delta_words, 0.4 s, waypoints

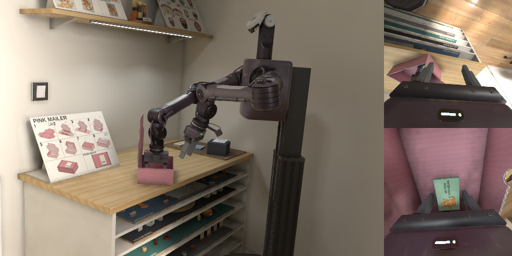R -135 551 1731, 0 100 0, 100 0 5, 70. L 1 389 1550, -34 94 8, -38 -6 -92, 70. Base. Camera 569, 1 18 98, 100 -7 0

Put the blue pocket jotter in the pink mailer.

R left 1 up 89 near 1 L right 0 B500500500
